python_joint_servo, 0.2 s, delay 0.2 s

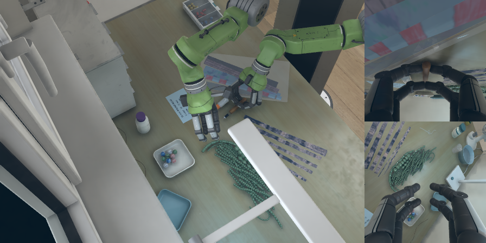R joints 24 -23 65 69 69 -117 13, 520 -260 205, 40 36 -84, 89 7 45, 19, tips 18 -17 146, 18 17 147, -18 17 147, -18 -17 147. L joints -75 -17 36 64 -8 -69 -19, 290 -206 10, 48 -30 -82, 53 85 0, 10, tips 18 14 130, 18 -12 130, -18 -6 130, -18 6 130. Torso joints 762. Camera 1046 -162 1259, -45 -16 -88, -25 97 -4
right.servo_j([0.422, -0.406, 1.133, 1.211, 1.204, -2.049, 0.226])
right.gripper.move(0.019)
right.move_thumb(0.018, -0.017, 0.146)
right.move_index(0.018, 0.017, 0.147)
right.move_middle(-0.018, 0.017, 0.147)
right.move_ring(-0.018, -0.017, 0.147)
left.servo_j([-1.309, -0.298, 0.631, 1.115, -0.140, -1.206, -0.329])
left.gripper.move(0.010)
left.move_thumb(0.018, 0.014, 0.130)
left.move_index(0.018, -0.012, 0.130)
left.move_middle(-0.018, -0.006, 0.130)
left.move_ring(-0.018, 0.006, 0.130)
torso.move(0.762)

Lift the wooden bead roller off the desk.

left.servo_j([-1.306, -0.315, 0.651, 1.135, -0.125, -1.233, -0.348])
left.gripper.move(0.000)
left.move_thumb(0.018, 0.006, 0.126)
left.move_index(0.018, 0.001, 0.124)
left.move_middle(-0.018, 0.004, 0.123)
left.move_ring(-0.018, -0.004, 0.123)
